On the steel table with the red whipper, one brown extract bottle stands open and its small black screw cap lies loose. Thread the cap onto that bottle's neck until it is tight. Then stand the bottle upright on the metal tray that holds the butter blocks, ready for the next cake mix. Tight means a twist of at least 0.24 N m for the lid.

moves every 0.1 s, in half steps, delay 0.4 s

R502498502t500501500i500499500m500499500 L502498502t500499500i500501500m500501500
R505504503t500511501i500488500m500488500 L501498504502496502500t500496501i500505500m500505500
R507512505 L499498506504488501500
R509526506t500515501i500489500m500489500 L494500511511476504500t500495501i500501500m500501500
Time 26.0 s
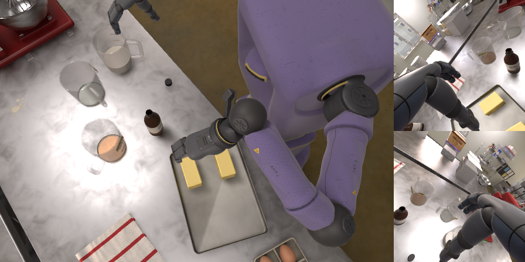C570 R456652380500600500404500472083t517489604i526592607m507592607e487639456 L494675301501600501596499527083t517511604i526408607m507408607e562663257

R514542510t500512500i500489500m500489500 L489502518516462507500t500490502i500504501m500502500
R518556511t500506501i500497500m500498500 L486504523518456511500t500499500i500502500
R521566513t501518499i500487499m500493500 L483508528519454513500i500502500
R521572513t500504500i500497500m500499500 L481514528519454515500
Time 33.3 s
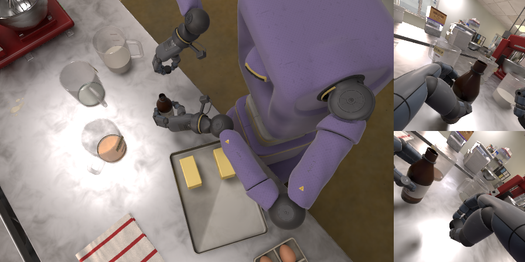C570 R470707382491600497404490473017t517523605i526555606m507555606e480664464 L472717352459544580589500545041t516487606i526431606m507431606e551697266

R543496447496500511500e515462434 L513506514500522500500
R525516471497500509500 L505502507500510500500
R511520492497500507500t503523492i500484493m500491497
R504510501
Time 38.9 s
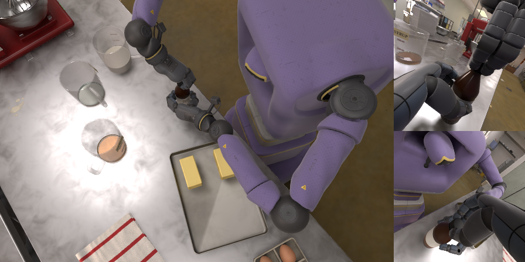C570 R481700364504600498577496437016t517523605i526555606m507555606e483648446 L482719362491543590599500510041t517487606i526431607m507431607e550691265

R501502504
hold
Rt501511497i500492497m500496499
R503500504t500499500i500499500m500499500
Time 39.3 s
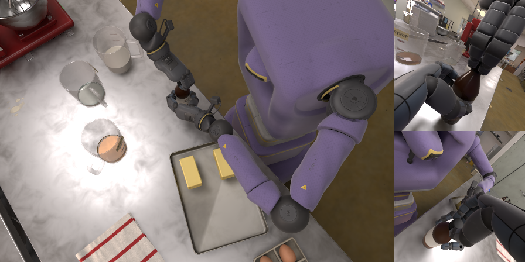C570 R481700364503600497571496430016t517523605i526555606m507555606e484647448 L482719362491543590599500510041t517487606i526431607m507431607e550691265

Rt500498500i500502500m500502500
Rt500496500i500504500m500504500
Rt500493500i500510500m500510500
Ri500510500m500510500
Rt500496500i500507500m500507500
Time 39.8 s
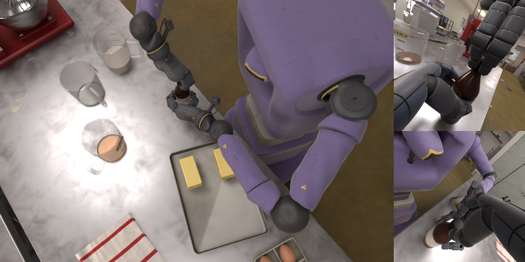C570 R481700364503600497571496430020t517521605i526556607m507556607e484647448 L482719362491543590599500510041t517487606i526431607m507431607e550691265

Ri500502500m500502500
Ri500499500m500499500
hold
hold
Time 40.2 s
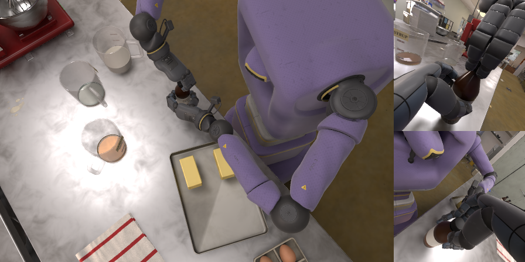C570 R481700364503600497571496430035t517515605i526565607m507565607e483647448 L482719362491543590599500510041t517487606i526431607m507431607e550691265

Rt500501500
R502496502500488500500
R502498502500468500500
R502498500502446502500
R500498500503426504500
R502496500501416504500
R504496501501414504500
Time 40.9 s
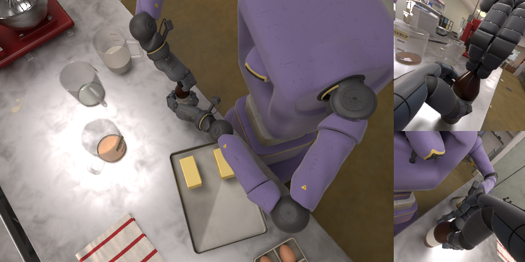C570 R481700364503600497576496435035t517515605i526565607m507565607e483649445 L482719362491543590599500510041t517487606i526431607m507431607e550691264

R502496502500416502500
R502498502500422500500
R502498502500434500500t500511500i500488500m500488500e521520445
R503496504500452502500t500512500
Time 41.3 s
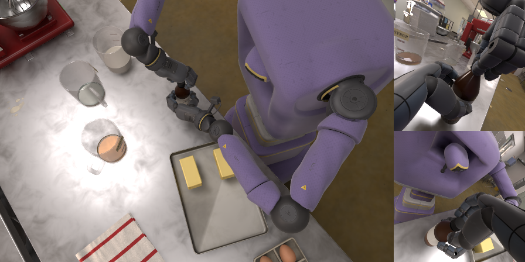C570 R481700364502600499599498486035t517515605i526565607m507565607e485654429 L482719362491543590599500510041t517487606i526431607m507431607e550691265

R503498504500472502500t500511500i500488500m500488500
Rt500502500i500499499m500499499
R503498504t501513496i500491496m500495498
Rt502526489i500482491m500490495
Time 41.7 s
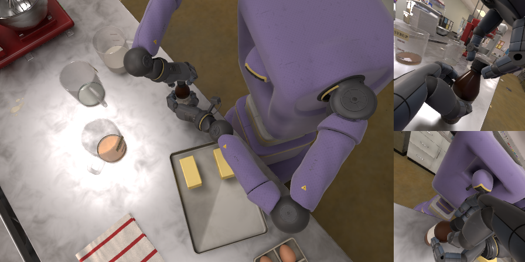C570 R481700363502600499592499539024t517520606i526560607m507560607e489657417 L482719362491543590599500510041t517487606i526431607m507431607e550691265

Rt504535483i500475487m500485494
Rt503533484i500475487
Rt503533484i500474486m500484494
R503498506
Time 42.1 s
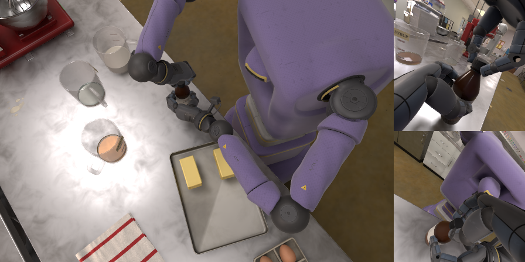C570 R481700364501600500589499547019t517523606i526557607m507557607e489657416 L482719362491543590599500510041t517487606i526431607m507431607e550691265

hold
hold
hold
R503498504500512500500
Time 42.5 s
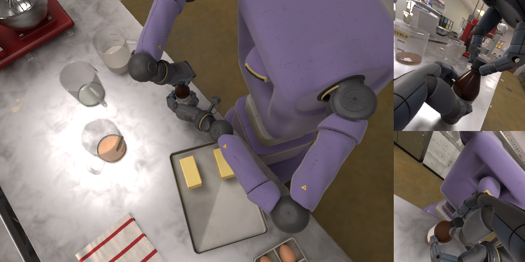C570 R481700364501600500589499546016t517524605i526556607m507556607e489657417 L482719362491543590599500510041t517487606i526431607m507431607e550691264

R503498504500528500500
R501498504500544500500
R501498504500556500500
R501498504500556500500
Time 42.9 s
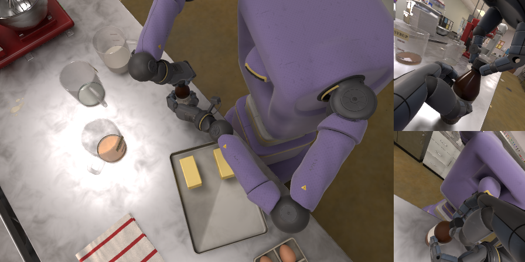C570 R481700364501600500590499543016t517524605i526556606m507556607e489657417 L482719362491543590599500510041t517487606i526431607m507431607e550691265

R503496504500552500500
R503496504500546500500e485508541
R503498504500542500500
R501498504500538500500
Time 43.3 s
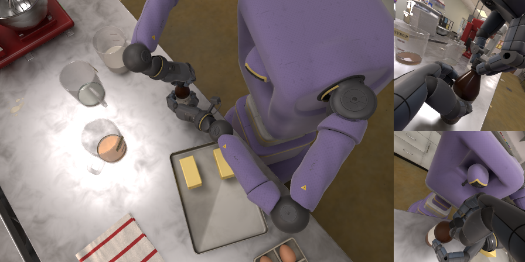C570 R481700364501600500600499507016t517524605i526556606m507556607e485656426 L482719362491543590599500510041t517487606i526431607m507431607e550691265

R501496504498536500500
R503498504498534500500t508534483
R502498502500530500500
R500498502500522500500
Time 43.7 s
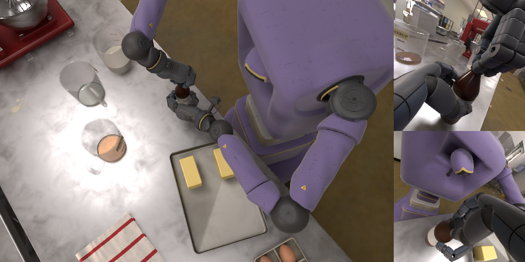C570 R481700364501600500597499478015t515524605i526555606m507555606e483657433 L482719362491543590599500510041t517487606i526431607m507431607e550691264

R502498502500500500500 L502496502500500500500
L502496502
Rt510535483
hold
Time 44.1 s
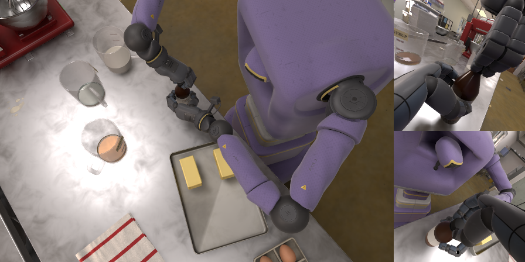C570 R481700364501600500589499455016t512524605i526556606m507556607e482655441 L482719362492543590600500510041t517487605i526430607m507430607e550690264

hold
hold
R502498502500508500500
R502498502500514500500 Lt506463486
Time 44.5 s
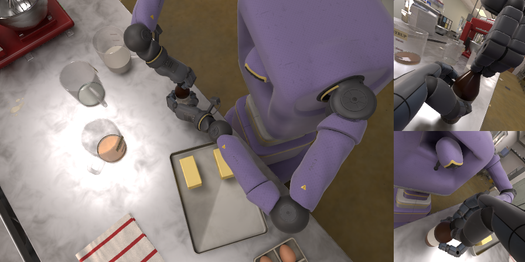C570 R481700364501600500591499458016t514524605i526555606m507555607e482656440 L482719362492543590600500509041t516487605i526430607m507430607e550690264

R502496502500516500500t510535483i500475487m500486494 L502496502500496500500
R502496502500514500500
R502498502500510500500
R502498502500500500500t512535483 L502496502
hold
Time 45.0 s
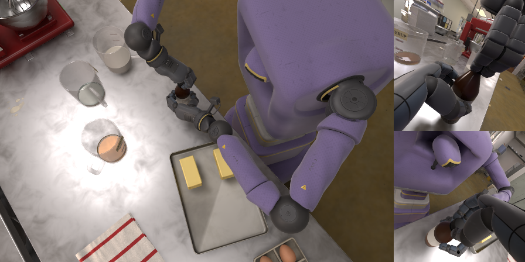C570 R481700364502600500588499452016t513524605i526555606m507556607e482655441 L482719362492543590600499509041t516486605i526430607m507430607e550690264

hold
hold
hold
Rt512533485i500477488m500487494
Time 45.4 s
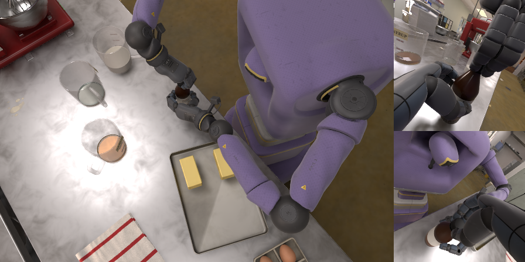C570 R481700364502600500587498451016t514524605i526555606m507556607e482655441 L482719362492543590600499509041t516486605i526430607m507430607e550690264

Rt506516496i500489496m500494498
Rt500499500i500501500m500501500
Rt500498500i500503500m500503500
Rt501497500i500505500m500505500
Rt503488500i500511500m500513500
Rt504482500i500514500m500515500
R502496502t503487500
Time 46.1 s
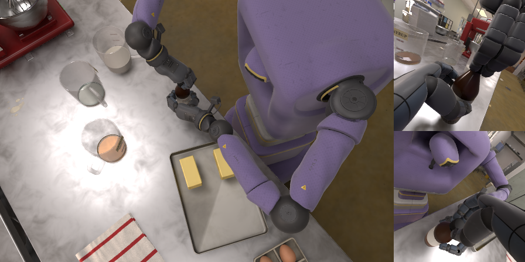C570 R481700364502600500587498451019t512522605i526557607m507557607e482655442 L482719362492543590600499510041t517486605i526430607m507430607e550691264

Rt502495500m500506500 L502498502500502500500
hold
hold
Rt500501500
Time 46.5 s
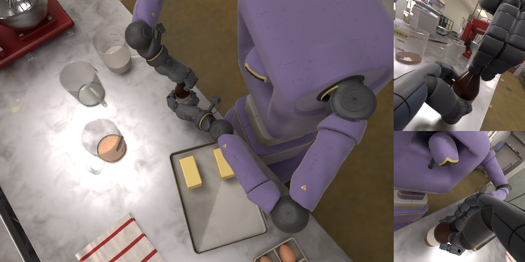C570 R481700364502600500587498451045t516509606i526570607m507570607e482655442 L482719362491543590599499510041t518486605i526430607m507430607e550691264

hold
R503486504
R503470504
R505454507
R512444510 L502494502
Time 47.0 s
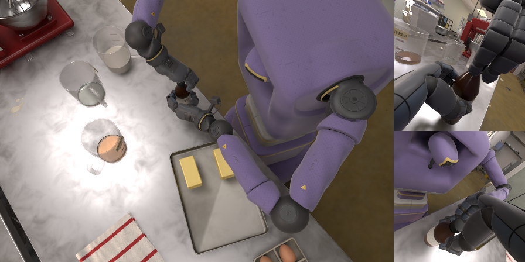C570 R481700364502600500587498450050t517507606i526573607m507573607e482655442 L482719362492543590600499510041t518486605i526430607m507430607e550691264

R519444517 L504484499500498500500
R527454528 L506468497500494500500
R530470529 L511446482500490500500
R527488528 L519428460500488500500
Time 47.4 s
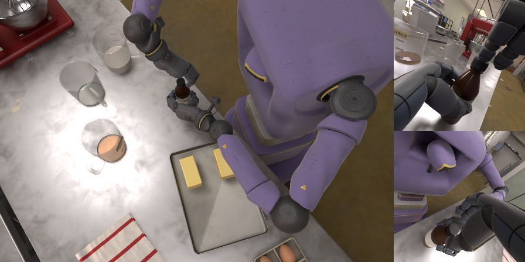C570 R482693365502600500587498450050t517507606i526573607m507573607e482652442 L482719362492543590600499510041t518486605i526430607m507430607e550691264

R519498517 L528424432500486502500
L537434410500484502500e589444455
L544450396500484500500
R502498502 L547462390500486500500
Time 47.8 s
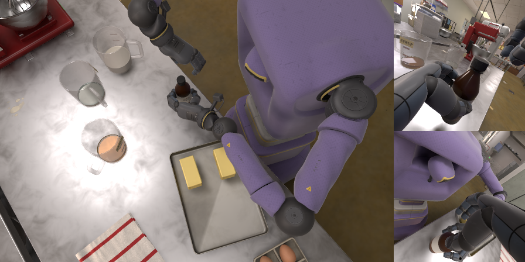C570 R488685371502600500587499450050t517507606i526573607m507573607e484647449 L484709358486543589599499516041t518486605i526430607m507430607e554684261

L545476390500486500500
L544486395500486500500
L543496401500486500500
L540502405500488500500
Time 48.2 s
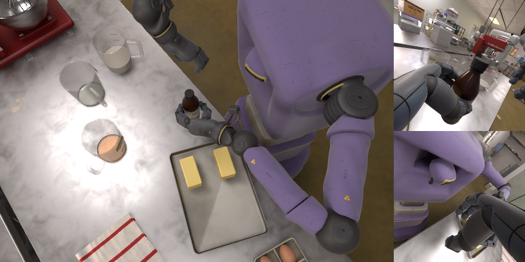C570 R488685371502600500587498450050t517507606i526573607m507573607e484647450 L492698335475543587596500528041t518486605i526430607m507430607e578674252

L538508408500488500500
L540516407500488500500
L542524405500488500500
L540536405500486500500e566528527
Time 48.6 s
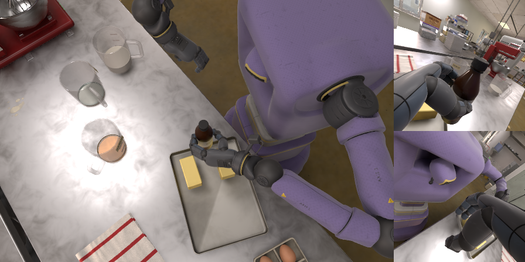C570 R489685371502600500587499451050t517507606i526573607m507573607e484647450 L501697313466543584592500538041t518486605i526430607m507430607e604676252

L539548410498486500500e558538528
L533556425498486500500
L528562442500486502500
L519566460500490500500
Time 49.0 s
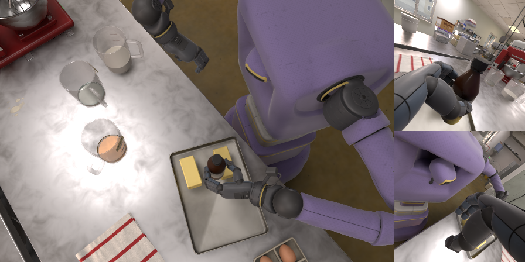C570 R489685371502600500587499451050t517507606i526573607m507573607e484647450 L508702294458542580589500546041t518486605i526430607m507430607e618679255

L510556478498492500500
L506540491
L506526499
L502510502
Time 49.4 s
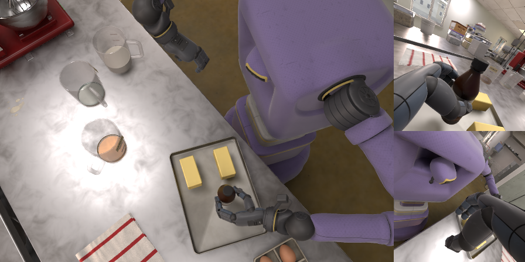C570 R489685371502600500587499451050t517507606i526573607m507573607e484647450 L515717277449542575583500556041t518486605i526430607m507430607e629689262

hold
Lt503463487
hold
hold
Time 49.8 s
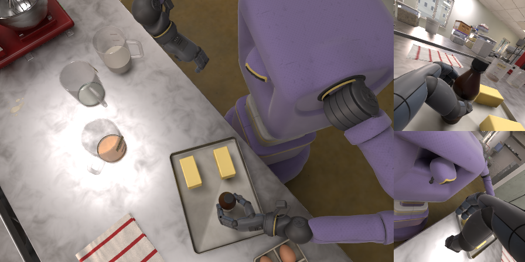C570 R489685371502600500587499451050t517507606i526573607m507573607e484647450 L515723275447542574582501558041t518486605i526430607m507430607e630692263

hold
L502496502500500500500
hold
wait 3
L502496502
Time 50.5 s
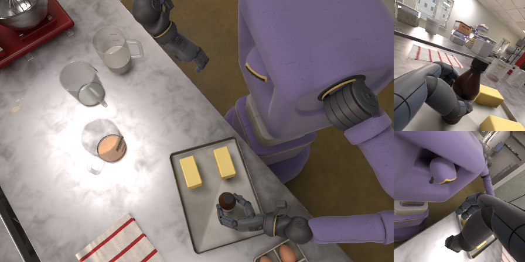C570 R489685371502600500587499451050t517507606i526573607m507573607e484647450 L515723275447542574582501558041t518486605i526430607m507430607e630693263

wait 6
Lt502467491i500526492m500515497
L503498504t501484498i500512498m500507499
L501502504500500498500t500501500i500499500m500499500
Lt500502500i500497500m500497500
L503502504t500503499i500495500m500495500
Lt500513499i500487500m500487500
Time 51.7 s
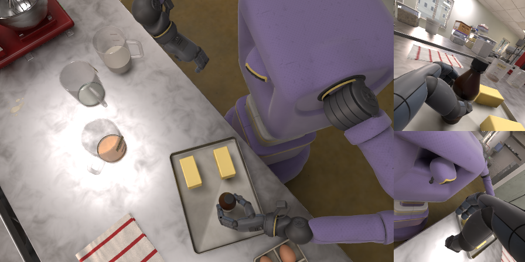C570 R489685371502600500587499451050t517507606i526573607m507573607e484647450 L515723275447542574582501558041t518487605i526430607m507430607e630693263

Lt499526497i500478499m500479499
Lt499520498i500483499m500483499
Lt499510498i500491499m500491499
hold
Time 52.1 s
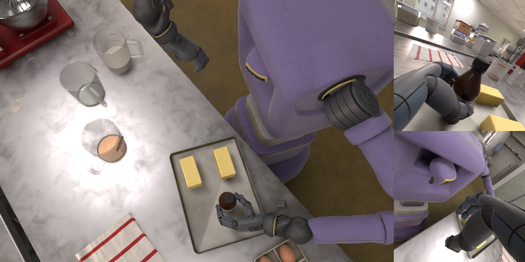C570 R489685371502600500587499451050t517507606i526573607m507573607e484647450 L515724275448542574582500558050t518491605i526426607m507426607e630692263

Lt500499500
hold
hold
hold
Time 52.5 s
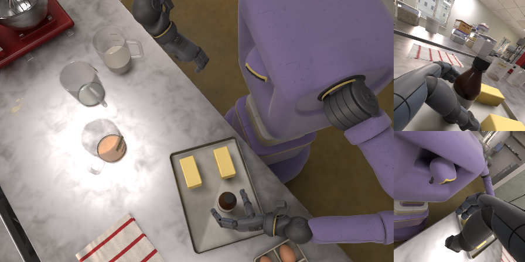C570 R489685371502600500587499451050t517507606i526573607m507573607e484647450 L515724275448542574582500558083t517512603i526408606m507408606e630692263

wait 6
L502496500
L507494493
L516488485
L525476471
L533462459
L537448455
L533438457
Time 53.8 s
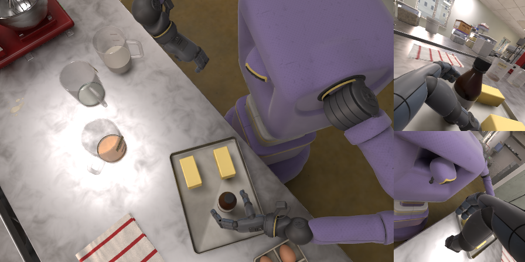C570 R488685371502600500587499451050t517507606i526573607m507573607e484647450 L516724274448542574582500558083t517511604i526408606m507408606e631693264

L527440467
L518450478
L510468490
hold
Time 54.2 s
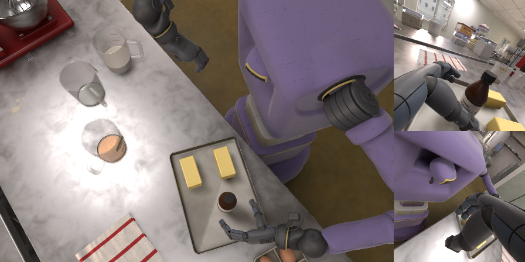C570 R489685371502600500587499451050t517507606i526573607m507573607e484647450 L523715265448543574582500558083t517511604i526408606m507408606e636693267

hold
hold
hold
hold
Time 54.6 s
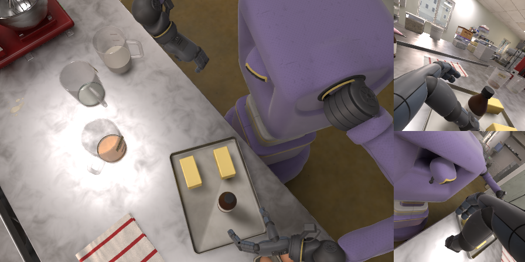C570 R489685371502600500587499451050t517507606i526573607m507573607e484647450 L526707260448543574582500558083t517511604i526408606m507408606e637692268

L501496504
hold
hold
hold
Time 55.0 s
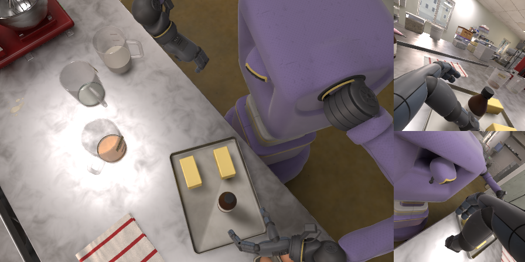C570 R489685371502600500587499451050t517507606i526573607m507573607e484647450 L526707260448543574582500558083t517511604i526408606m507408606e637692268

hold
hold
hold
hold
